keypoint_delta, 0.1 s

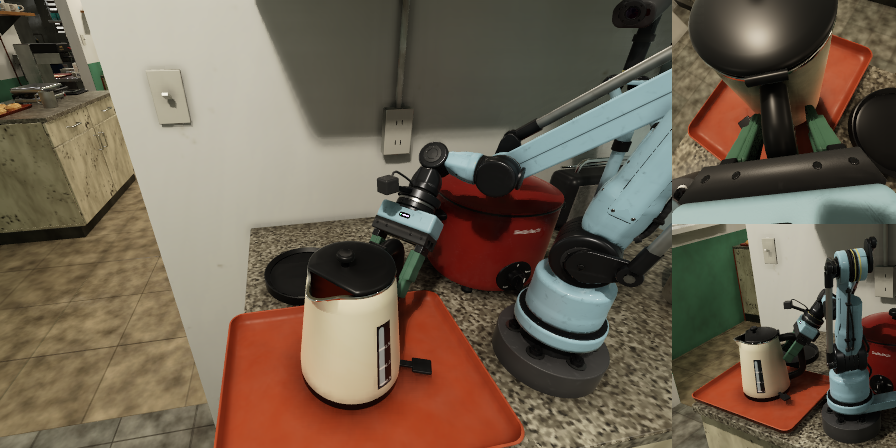R 72 351 434, -42 76 -49, -76 0 65, 58. Camera 478, 0 49 87, 100 1 0

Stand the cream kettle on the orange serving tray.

R505482507
